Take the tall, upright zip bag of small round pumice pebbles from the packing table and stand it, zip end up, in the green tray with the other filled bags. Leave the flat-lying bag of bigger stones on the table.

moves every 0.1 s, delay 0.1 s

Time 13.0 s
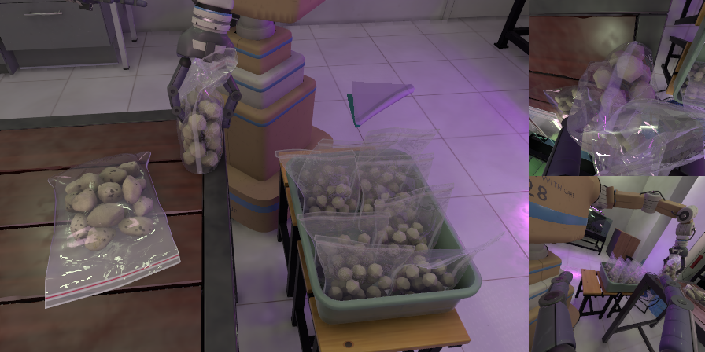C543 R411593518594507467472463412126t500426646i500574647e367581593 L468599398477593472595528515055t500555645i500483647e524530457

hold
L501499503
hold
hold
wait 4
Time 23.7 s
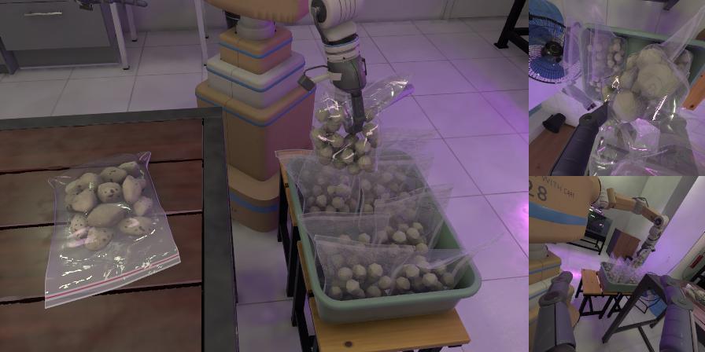C543 R411593518594507467472463412126t500426646i500574647e367581593 L542615407525595481473526593000t500525644i500509642e559533457

hold
hold
hold
hold
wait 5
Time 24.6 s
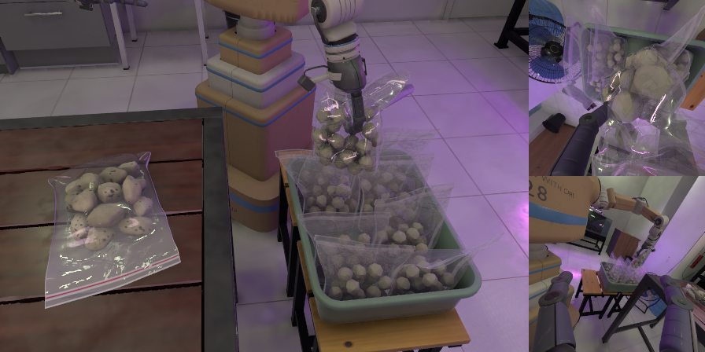C543 R411593518594507467472463412126t500426646i500574647e367581593 L542615407525595481473526593000t500525644i500509642e559533457

hold
hold
hold
hold
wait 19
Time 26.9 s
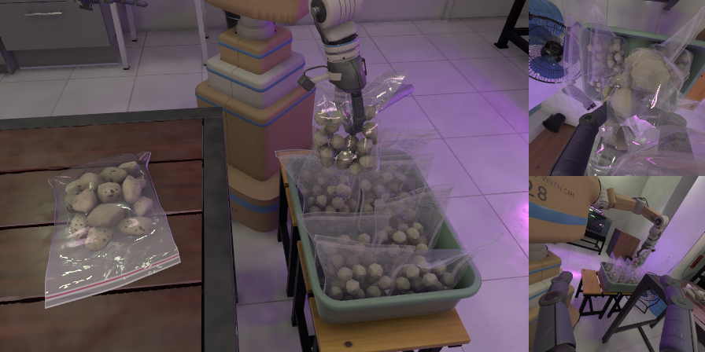C543 R411593518594507467472463412126t500426646i500574647e367581593 L542615407525595481473526593000t500524644i500508643e559533457

hold
hold
hold
hold
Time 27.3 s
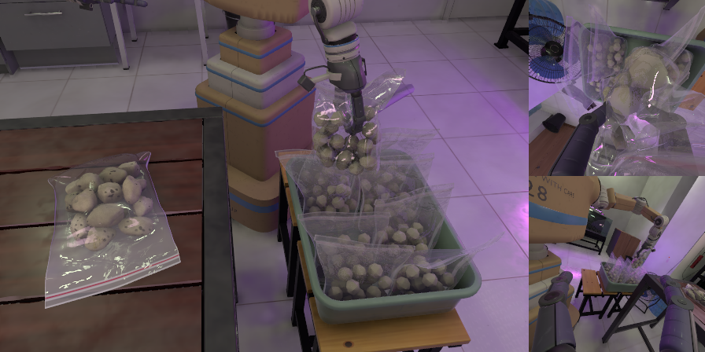C543 R411593518594507467472463412126t500426646i500574647e367581593 L542615407525595481473526593000t500525644i500509643e559533457

hold
hold
hold
hold
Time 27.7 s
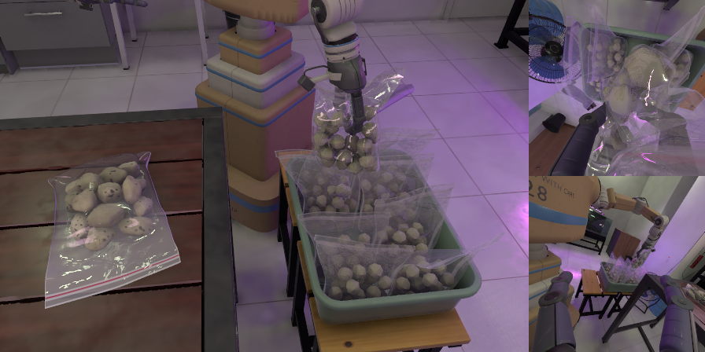C543 R411593518594507467472463412126t500426646i500574647e367581593 L542615407525595481473526593000t500525644i500509643e559533457

hold
hold
hold
hold
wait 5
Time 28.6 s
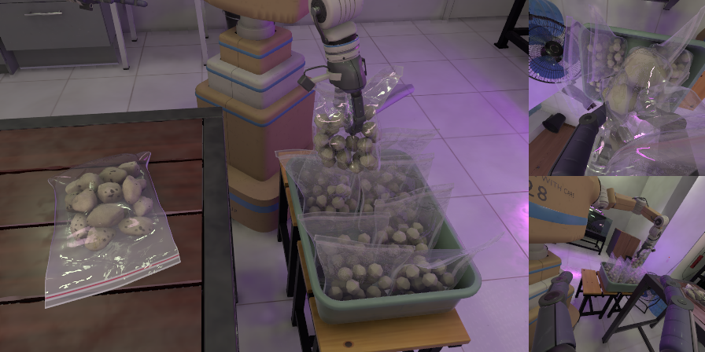C543 R411593518594507467472463412126t500426646i500574647e367581593 L542615407525595481473526593000t500525644i500509643e559533457

hold
hold
hold
hold
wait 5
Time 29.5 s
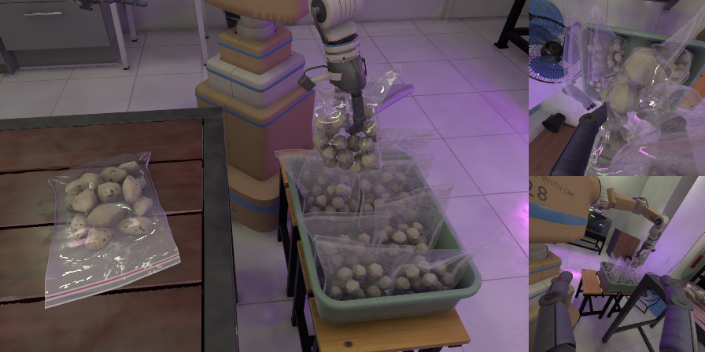C543 R411593518594507467472463412126t500426646i500574647e367581593 L542615407525595481473526593000t500525644i500509642e559533457

L500506502500499500500
L500516501500497500500
L500527501500495500500
L499535501500494501500
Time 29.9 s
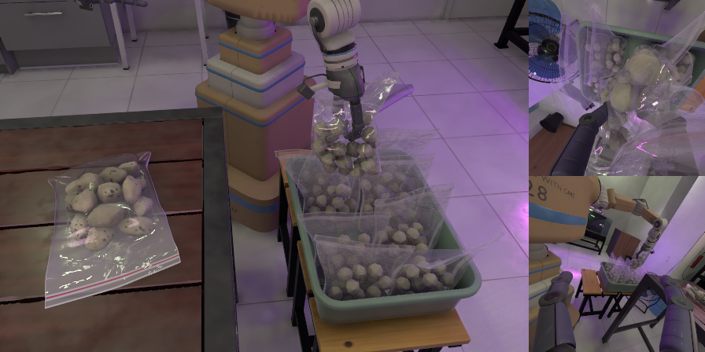C543 R411593518594507467472463412126t500426646i500574647e367581593 L542620407526595482471526592000t500525644i500509642e559535456

L499541501500493501500e493533491
Re500499496 L500544501500492501500e494543491
L501546501500492501500e493542495
L501545501499493501500e490537496
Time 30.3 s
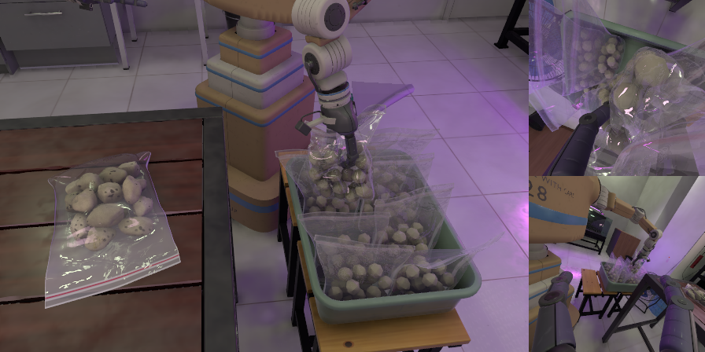C543 R411593518594507467472463412126t500426646i500574647e367581593 L541639407527595485461525589000t500525644i500509642e556548452

L500541501499495501500e489531498
L500536501500496501500e486524499
L500533500e486524500
L500532500e488525502
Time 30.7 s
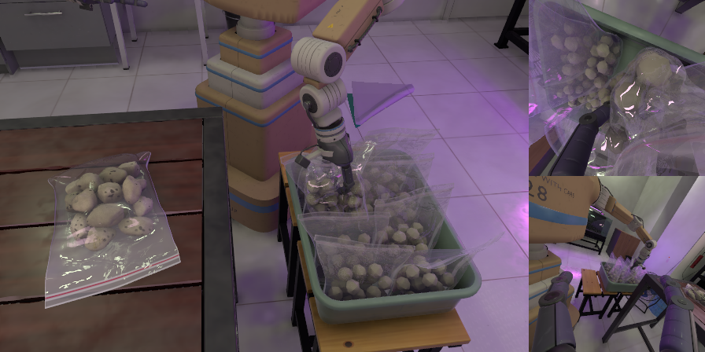C543 R411593518594507467472463412126t500426646i500574647e367581592 L542659407527595487455525586000t500525644i500509642e550563451

L500531500499501502500e491527502
L500530500e491528504
L500527499499503501500e490526505
L500525500500504501500e487524505
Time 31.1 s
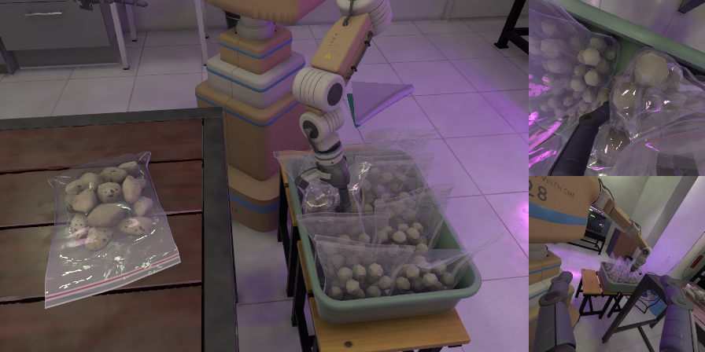C543 R411593518594507467472463412126t500426646i500574647e367581592 L542673406526596486456524586000t500525644i500509642e547574453

L499525499500504501500e484524506
L499523498499503501500e482524507
L499519498499503501500
L498517500
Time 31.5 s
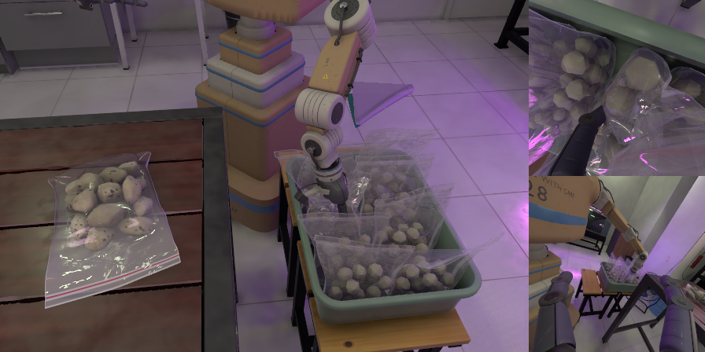C543 R411593518594507467472462412126t500426646i500574647e367581592 L542682404525596485460524588000t500524644i500508642e542583456

L498512502
L498508503500501500500
Lt500486496i500521486
hold
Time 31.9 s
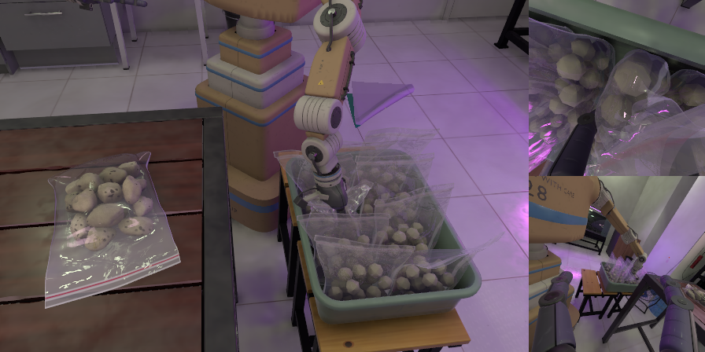C543 R411593518594507467471463412126t500426646i500574647e367581592 L542684404524596485461524589000t500524643i500508641e539585457

hold
hold
hold
hold
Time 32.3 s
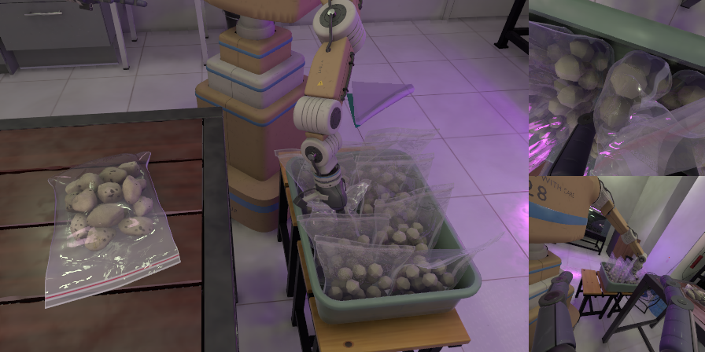C543 R411593519594507467471462412126t500426646i500574647e367581592 L542684404524596485461524589000t500524644i500508641e538585457

hold
hold
hold
hold
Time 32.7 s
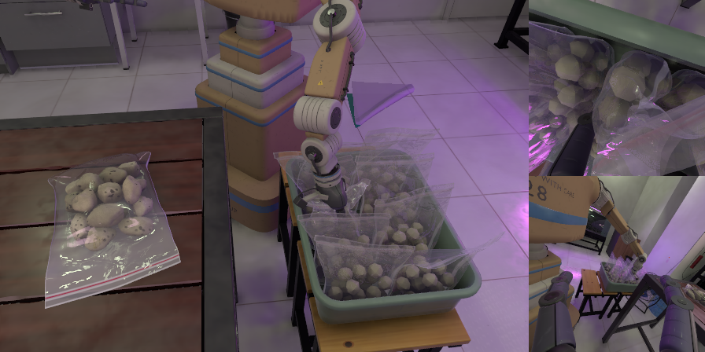C543 R411593518594507467471463412126t500426646i500574647e367581592 L542684404524596485461524589000t500524644i500508641e538585457

hold
hold
hold
L499503504
L498504505t500489497i500512492
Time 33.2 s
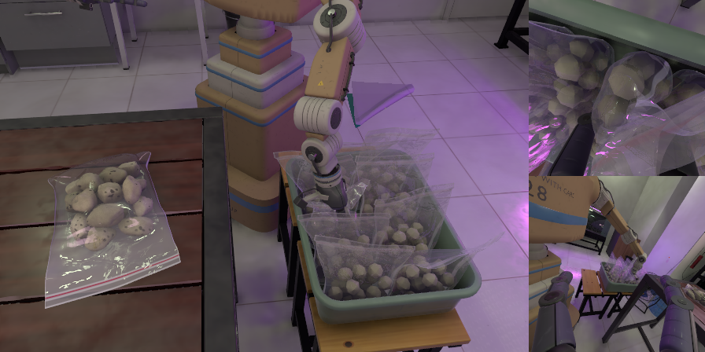C543 R411593518594507467471463412126t500426646i500574647e367581592 L542685404524596485461524589000t500524644i500508641e539585457

L498504506t500496500i500489502
L498503506t500503502i500469505
L498503506t500506503i500466505
L499501506t500507503i500468503
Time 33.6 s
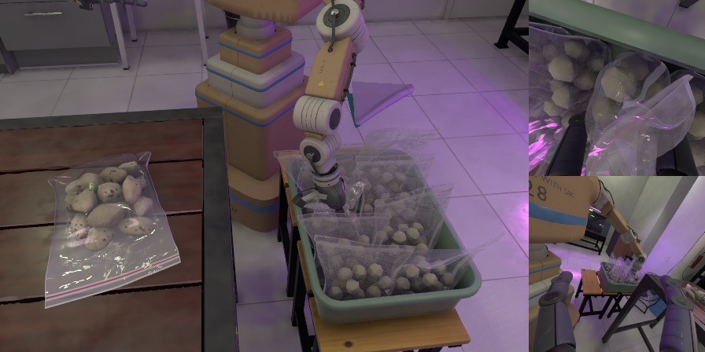C543 R411593518594507467471463412126t500426646i500574647e367581592 L541685406524596485461524589017t500524645i500491644e540585457

L499500505t500507502i500475501
L500499504i500479501
L500492503t500508501i500484501
L500484502t500508502e513493499
